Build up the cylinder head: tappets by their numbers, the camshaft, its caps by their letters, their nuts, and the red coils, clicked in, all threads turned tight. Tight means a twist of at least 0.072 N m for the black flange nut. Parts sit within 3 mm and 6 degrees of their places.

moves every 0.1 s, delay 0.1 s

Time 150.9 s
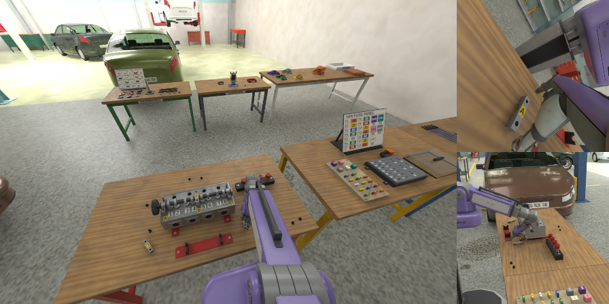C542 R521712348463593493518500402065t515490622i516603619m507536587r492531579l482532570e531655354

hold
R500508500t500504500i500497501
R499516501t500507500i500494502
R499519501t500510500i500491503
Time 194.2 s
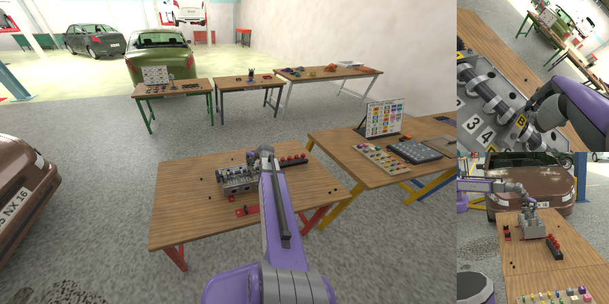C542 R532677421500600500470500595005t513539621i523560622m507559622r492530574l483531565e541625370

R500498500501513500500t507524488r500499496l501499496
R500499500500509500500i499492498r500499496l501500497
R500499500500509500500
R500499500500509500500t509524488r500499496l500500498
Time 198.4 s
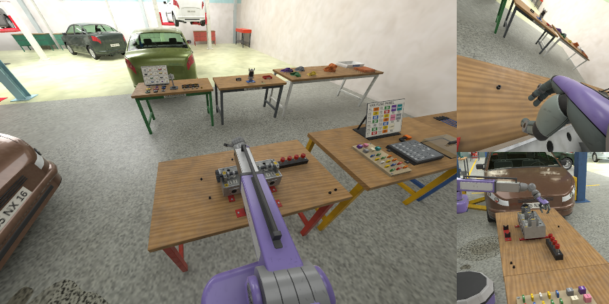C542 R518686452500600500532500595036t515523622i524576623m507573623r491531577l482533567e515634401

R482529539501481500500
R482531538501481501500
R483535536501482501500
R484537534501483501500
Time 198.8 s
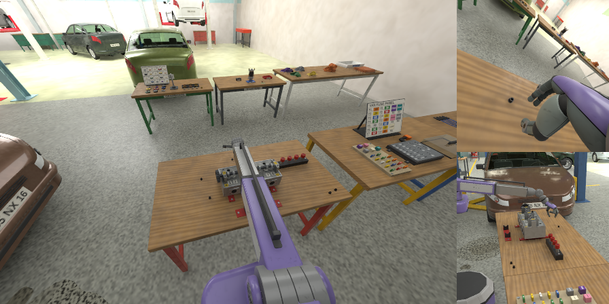C542 R510698467500600499507501600035t515522622i524573623m506573623r491531578l482532570e515645417

R488536524500487500500
R494529514500492501500
R498517505
R500506501
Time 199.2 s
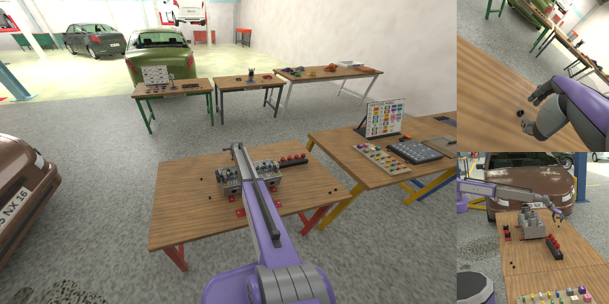C542 R506711476500600499491501600035t515522622i524573623m506573623r491531578l482532570e515655425

hold
hold
hold
R500507499501500499500t500503500i500497500m500497500
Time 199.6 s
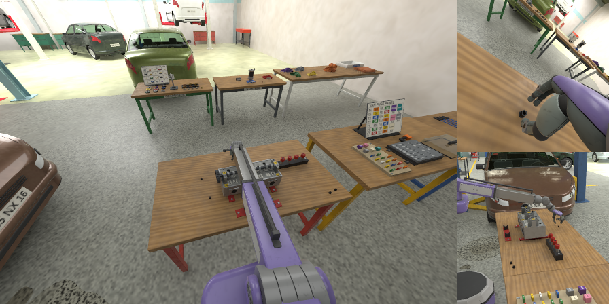C542 R506712476499600499491500600035t515522622i524573623m506573623r491531578l482532570e515656425

R500515499t500504500i500496500m500495500
R500518500t500504500i500496500m500495500
R501514500t500504500i500496500m500495500
R501508499t500503500i500496500m500495500
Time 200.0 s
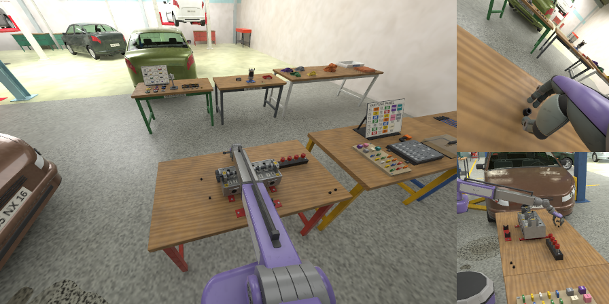C542 R506718477500600500491500600026t515527622i524568623m506567623r491531578l482532570e515661425

Rt500503500i500495500m500495500
Rt500504500i500495500m500495500
Ri500495500m500495500
Rt500504500i500495499m500495500
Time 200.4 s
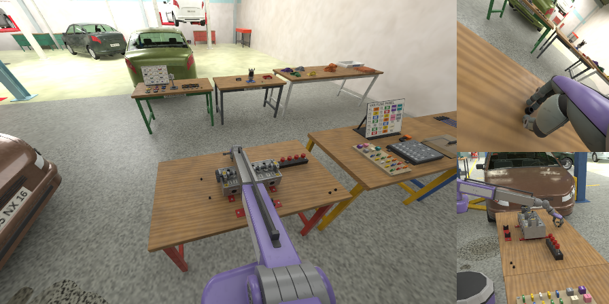C542 R506719476500600500491500600017t515530622i524563623m506562623r491531578l482532570e515662425

Rt500504500i500496499m500495500
Rt500504500i500497499
Rt499504500i500499500
Rt499499500i500501501m500500499
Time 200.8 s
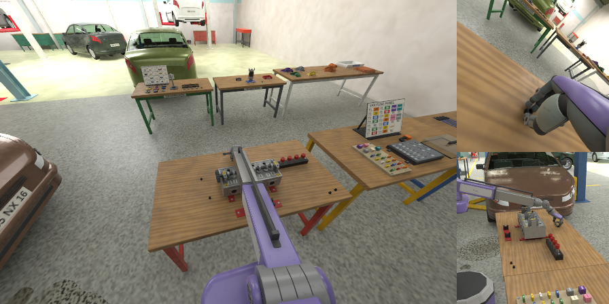C542 R506719476500600500491500600009t516534622i524558622m507558623r491531578l482532570e515662425

hold
Ri500499500
Rt500505499i500499500m500498500
Rt501510497i499497499m499495499r500499496l501500498
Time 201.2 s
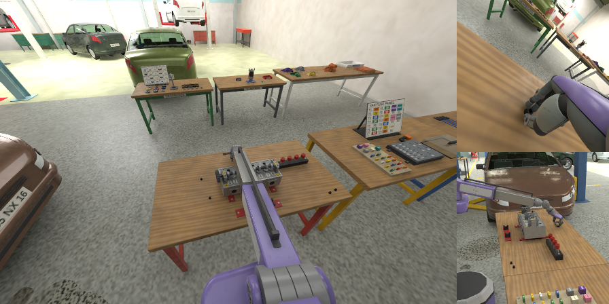C542 R506719476500600500491500600010t515533622i524559622m507558623r491531578l482532570e515662425

Rt501508498m500496499l501499496
Ri500499500m500495498r500499496
Rt500506498i500498499m500494497r500499496l501499496
Rt500508497i500497499r500499496l501500496
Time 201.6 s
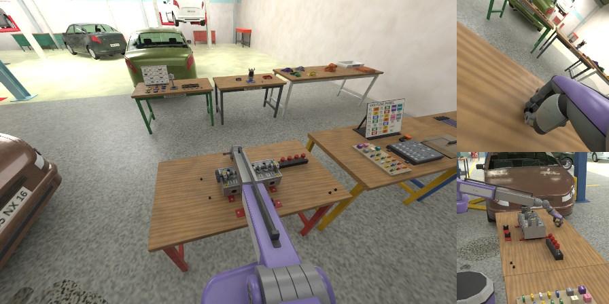C542 R506719476500600500491500600007t516535622i523558622m507557623r491530574l483531566e515662425

Rm499494497r500499496
Rr500499496l501500496
Rr500499496l501500496
R500497499t499507498m500495498r500499496
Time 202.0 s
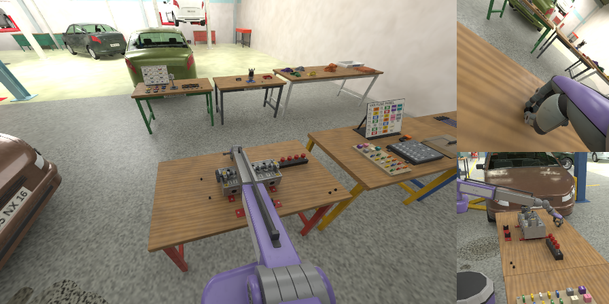C542 R506719476500600500491500600006t516536621i524558622m506556622r492529571l483531561e515662425

R501486497r500499496l500500497
R502472494r500500496
R504460485500499500500
R505455476500498500500r500500497
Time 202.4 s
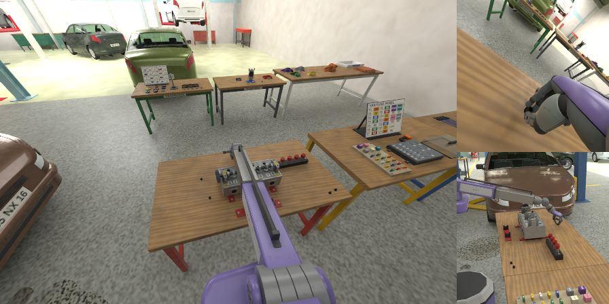C542 R506710474500600500490500600006t515536621i524558622m506556622r492528566l483531557e516654422

R507455467500497500500
R509458464500497500500t500509497i499496499r500500497
R510461461500497500500t500510496m500494497l501500500
R510463459500497500500t500511496i499495499m500493497
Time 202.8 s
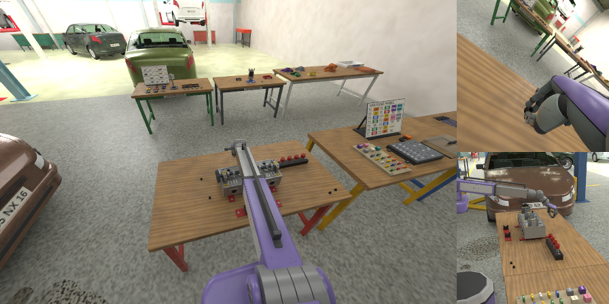C542 R509695462501600501487499599005t515536621i524558622m506556622r492528565l483531557e518643412

R510465457500496499500
R510467456500496499500m499493497
R510467455500496500500
R510468455500496500500
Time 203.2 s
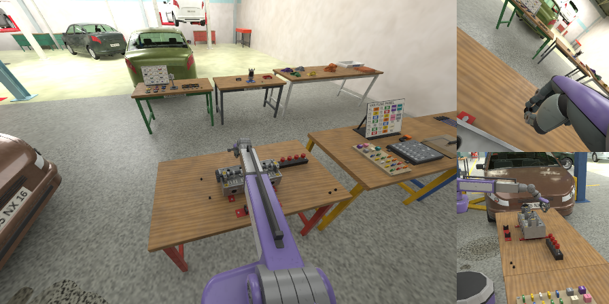C542 R513681445501600502482499598005t515537621i524557622m506556622r492528564l483531556e522631395

R511470456500496500500
R510473459500497500500
R508481466499497500500
R505490476
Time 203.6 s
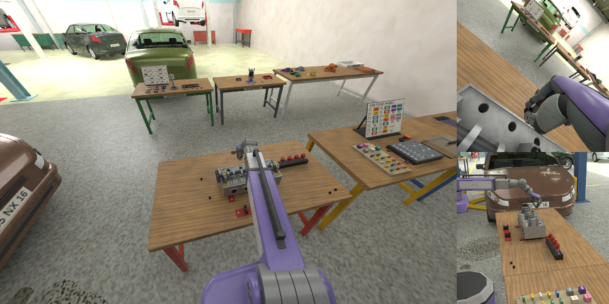C542 R516670429501600503477498597005t515537621i524557622m506556622r492528564l483531556e527621378

R503497487
R502499495t500507498i499498499m500496498
hold
Ri499497499
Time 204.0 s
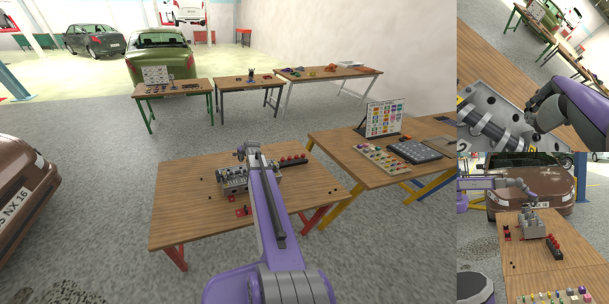C542 R517669424501600502476499597005t515536622i523558622m506556622r492528564l483531556e528619372

hold
hold
B499499500
B492494500
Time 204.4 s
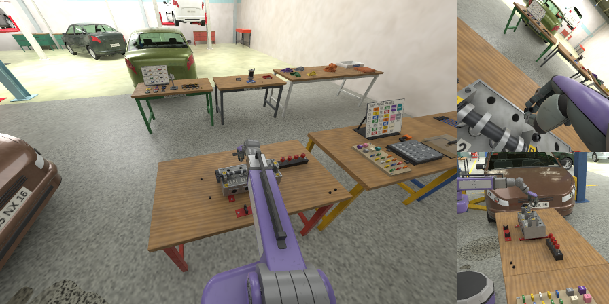C542 R517669424501600501476499597005t515536622i523558622m506556622r492528564l483531556e528619372

B480486500
R503498498501500500500 B468477500
B462473500
B464474500
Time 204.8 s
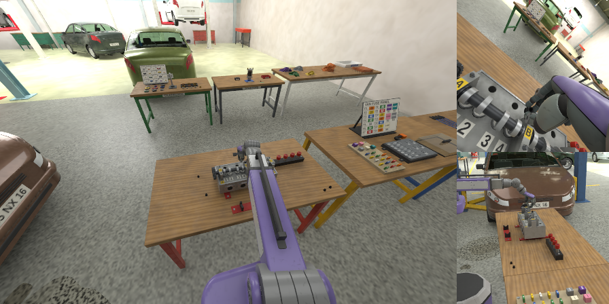C542 R518669424502600502476499597005t515536622i523558622m506556622r492528564l483531556e527618373

B472480500
B486489500
hold
hold
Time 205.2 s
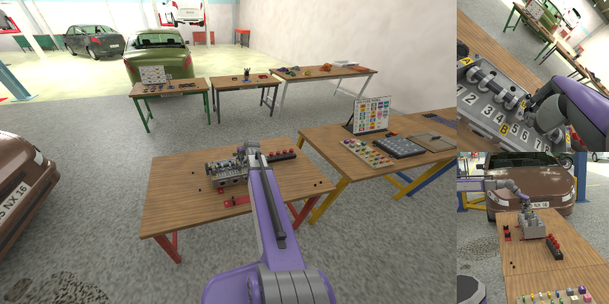C542 R517669424501600502476498597005t515536622i523558622m506556622r492528564l483531556e527619372

hold
hold
hold
hold
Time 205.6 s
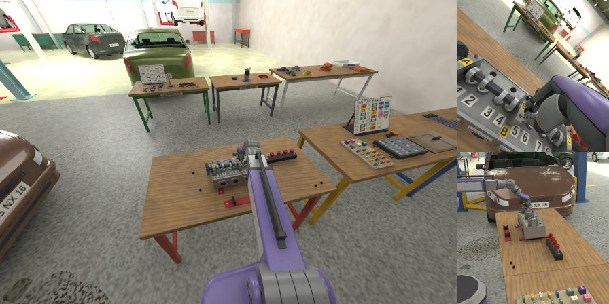C542 R517669424502600502476498597005t515536622i523558622m506556622r492528564l483531556e528619372

hold
R501508499499500501500
R502516499498500502500
R502515499t499507497
R501508500
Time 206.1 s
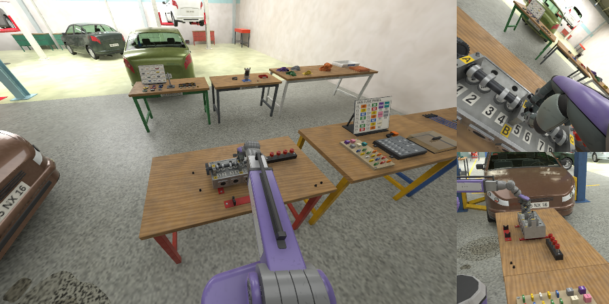C542 R518673424500600500476500597005t515536622i523558622m506556622r492528564l483531556e529622372

R501505499
R501504499
hold
R500500500
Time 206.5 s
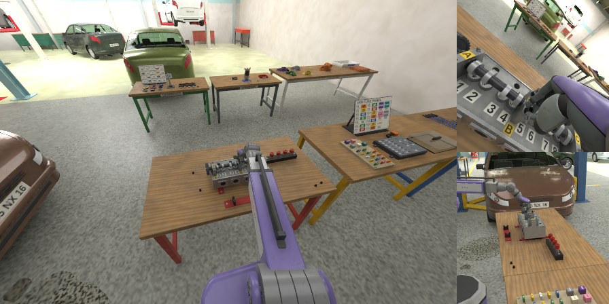C542 R518675424500600500476500597005t514536621i523557622m506556622r492528564l483531556e529624372

hold
hold
R501499500500498500500t500505499m500497499
Rt500502500i500499500m500499500r500500499
Rt500499500i500501500m500501500r500500501
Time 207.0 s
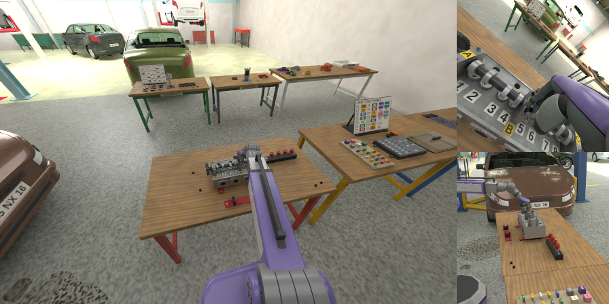C542 R518675424500600500475500597006t514536621i523557622m506556622r492528564l483531556e529624373

R502499500500501500500r499500500
R510500501500502500500i500501500m500501500r500500499
R517500503t500499500i500501500m500502500r500500499
R514500508t500497500i500502500m500504500
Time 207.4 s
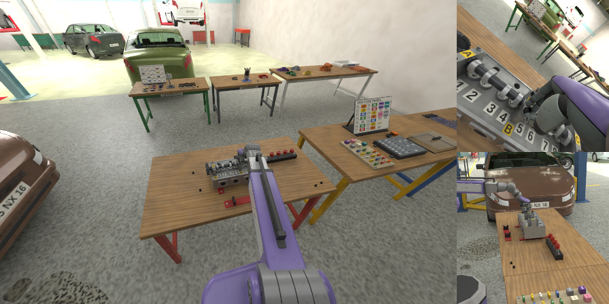C542 R519675424500600500476500597009t515534622i524560622m506557622r492528565l483531556e530624373

R501500510t500496500i500503500m500504500
R480500504t500496500i500505500m500507500r500500503l500500505
R467499493i500504500r500500505
R476499480r499502508l499501510
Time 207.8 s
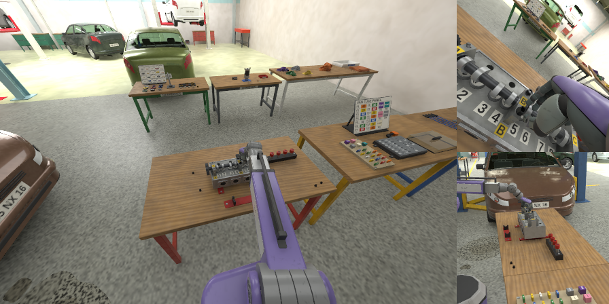C542 R518676427500600500476500597020t510528622i524564622m506563622r492528567l483531558e527624375

R495499475t507504500i500500501
R521499483i500500501m500501501r499502505
R535499499t501500500r500501503l500500504
R527500518r500501502l500500504
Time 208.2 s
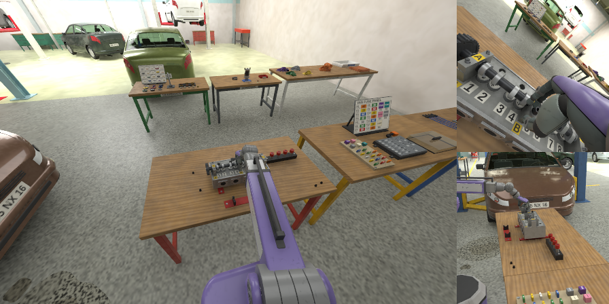C542 R518675420500600501476499597025t515529622i524565623m507574625r491530575l482532566e531624369

R508500528m500493498l500501502
R481500518i498494499m500498499l500501502
R466499499i499499500m500500499r500500501
R476499478m500501500
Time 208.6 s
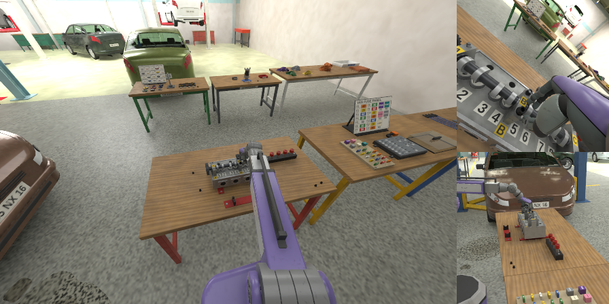C542 R518676427500600500476500597023t510527622i524565623m506565623r491531577l482532569e527624375

R495499470t508506499i500501500
R522500480t503503500
R535499500t500501500l500500501
R528500520
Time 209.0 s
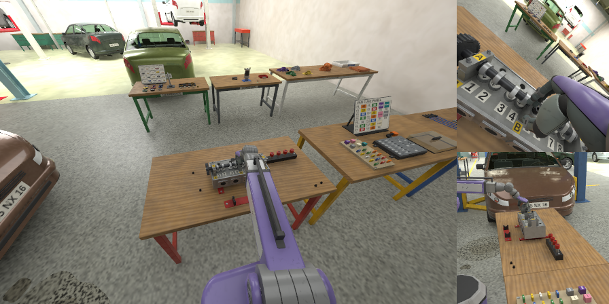C542 R516675419500600501476499597025t516529622i523565623m508573624r491531578l482532570e528624368

R508500529m499491498
R481500519i499494499m500498500
R466499500i500499500
R476499478m500501500
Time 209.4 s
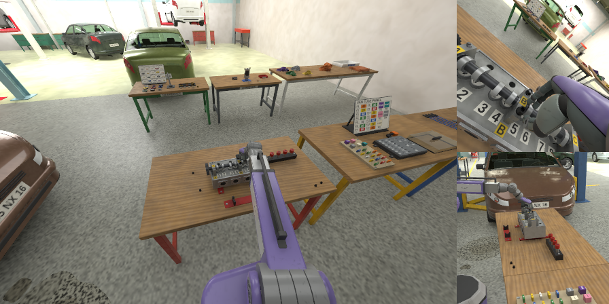C542 R519676428500600500476500597021t515529622i524566623m506565623r491531578l482532570e530624376

R496499469t508506500
R522499480
R535499500t501501500
R527500520
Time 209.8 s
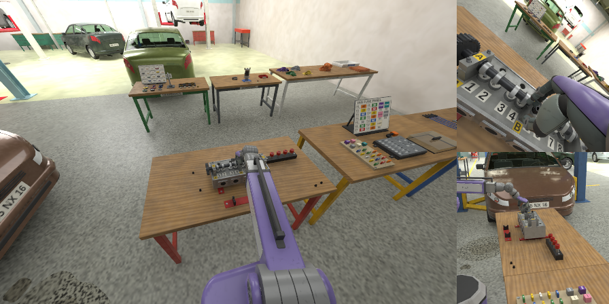C542 R518675420500600501476499597026t515529622i524566623m508575625r491531578l482532570e531624369

R508500529m499492498
R481500520i498494499m500498500
R466500500i500498500
R476499478
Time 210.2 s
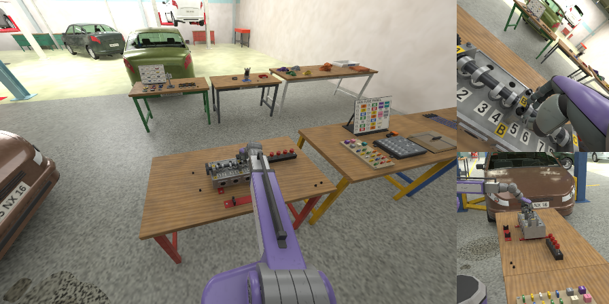C542 R519676428500600500476500597021t515529622i524566623m506565623r491531578l482532570e530624376

R495499469t509505499i500501500m500501500
R522499480
R536499500t501501500
R528500520t499500500m499492498
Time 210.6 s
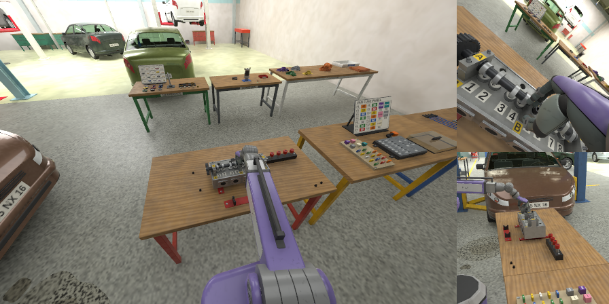C542 R518676420500600501476499597027t516529622i524566623m508575625r491531578l482532570e531624369

R508500529i498496499m499492498
R480500519i499494499m500498499
R466499500i500498500
R476499478m500501500
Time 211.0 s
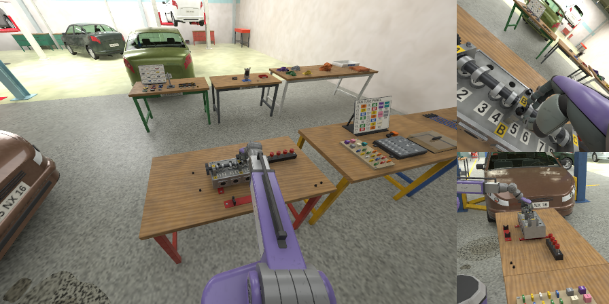C542 R517676427500600500476500597023t510527622i523566623m506565622r491531578l482532570e527624375

R496499469t509506500i500501500
R522500479
R535499500t501501500
R527500520m499491498
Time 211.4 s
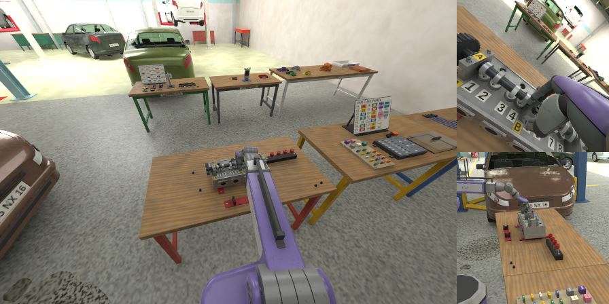C542 R518676420500600501476499597026t516529622i524566623m508576625r491531578l482532570e531624368

R508500529i498496500m499491499
R481500519i499494500m500498500
R466499500i500498500
R476499479m500501500
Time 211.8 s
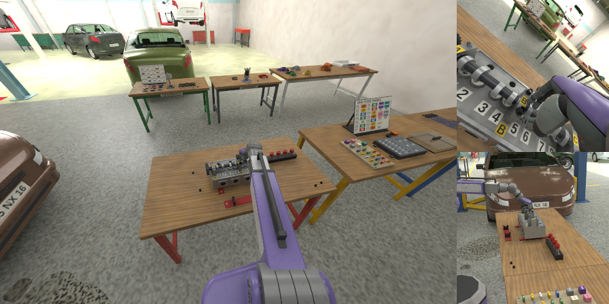C542 R518676427500600500476500597024t510527622i524566623m506565623r491531578l482532570e527624375

R495499469m500501500
R522500480
R536499499
R527500520m498492498
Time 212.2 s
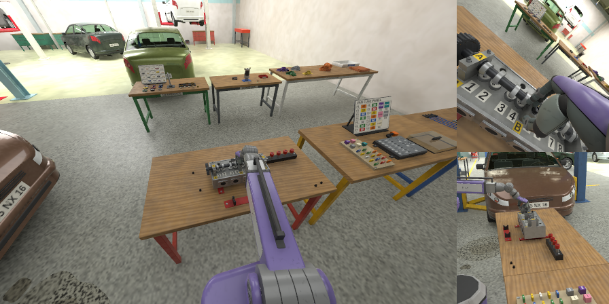C542 R518676420500600501476499597027t515529622i524566623m508575625r491531578l482532570e531624369

R508500529m499491498
R482500520i498494499m500498500
R467499500i499499499
R476499478m500501500
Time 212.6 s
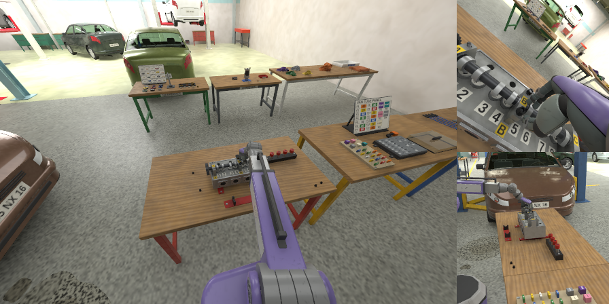C542 R518676427500600500476500597023t510527622i524565623m506565623r491531578l482532570e527624375

R495499469t508506499i500501500
R522499480
R536499500t501501500
R527500520m499491498
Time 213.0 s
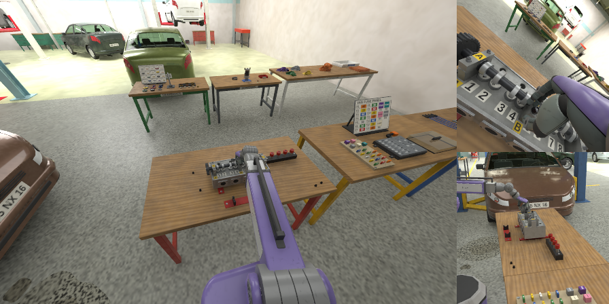C542 R516676419500600501476499597026t515529622i523566623m507574625r491531578l482532570e528624368

R508500530m499491498
R483500520t499500500i497494499m500498499
R467500501500499500500i500499500
R482499488500492500500m500501500
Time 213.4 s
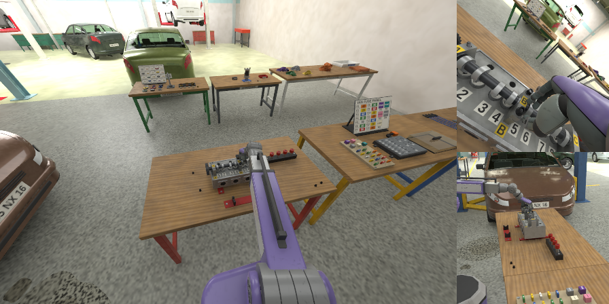C542 R518676427500600500476500597022t510528622i523566623m506565622r491531578l482532570e527625375

R503500485500483500500t511503500
R512500490500467500500t510506500
R509500496500456500500t503502500
R503498500500465501500t500501500
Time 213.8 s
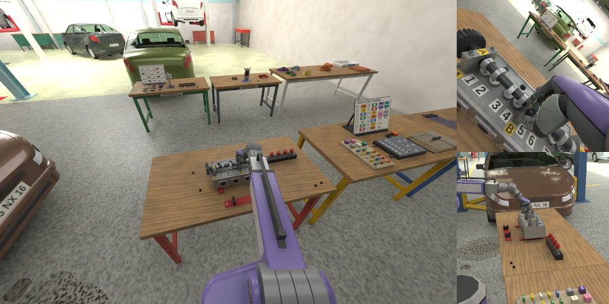C542 R517677423501600500447501585021t516530622i524566623m506566622r491531578l482532570e536625378

Rt498499500
R500499499500497501500
hold
hold
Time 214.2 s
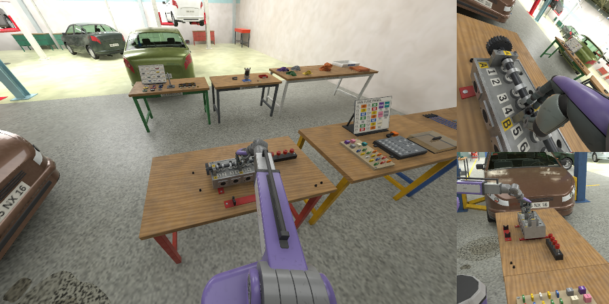C542 R518676423500600500429500571022t515529622i524566623m506566622r491531578l482532570e539625381

R500499500500501500500t500504500i500495500m500498501
R500499499500502500500t500505500i500494499m500496500
R500499499500502500500t500505500i500494499m500495500
R501499499500503500500t500505500i500496499m500495500
